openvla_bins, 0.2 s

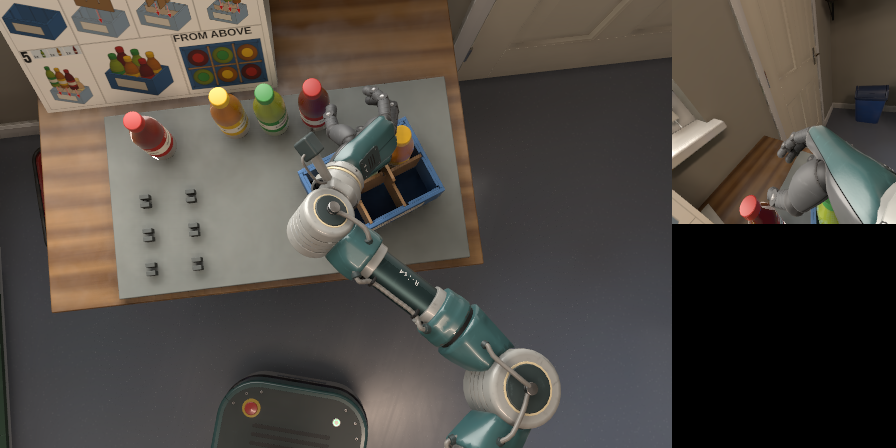R 23 -175 951, -27 -66 71, 94 -35 3, 43, tips 15 18 125, 24 75 125, 6 76 125, -10 40 66, -21 39 60. Base. Camera 1155, 0 -11 -99

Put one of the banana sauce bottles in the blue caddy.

107 118 130 129 130 152 113 128 128 128 128 128 128 128 128 128 128 128 128 128 128 128 128 128 128
